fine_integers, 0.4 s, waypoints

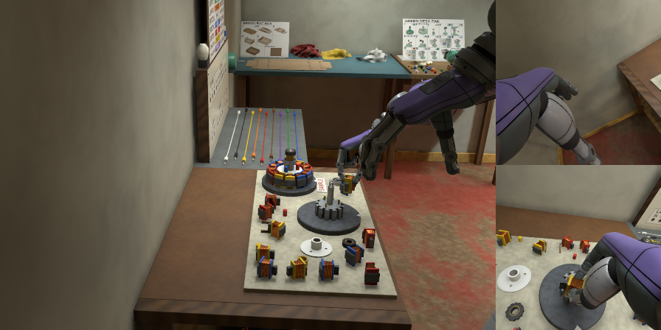R 377 -300 147, 15 31 -94, 90 -44 0, 7, tips 15 32 124, 15 61 125, 6 45 63, -10 43 56. L 420 242 415, 0 0 -100, -100 0 0, 96, tips 15 12 123, 21 -106 124, 4 -106 125, -13 -107 122. Base. Camera 645 870 684, 0 -92 -39, -100 0 1
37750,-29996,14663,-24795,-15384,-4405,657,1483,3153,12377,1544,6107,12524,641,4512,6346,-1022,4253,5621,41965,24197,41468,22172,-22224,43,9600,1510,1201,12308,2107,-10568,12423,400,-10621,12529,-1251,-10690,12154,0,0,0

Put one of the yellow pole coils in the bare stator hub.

38607,-36893,10563,-25953,-13798,-4534,0,1602,4414,11990,1745,4828,12108,634,4460,6371,-1018,4179,5683,42008,24216,41453,22183,-22226,24,9600,1510,1201,12308,2107,-10565,12424,400,-10619,12530,-1251,-10690,12154,2,-6,1
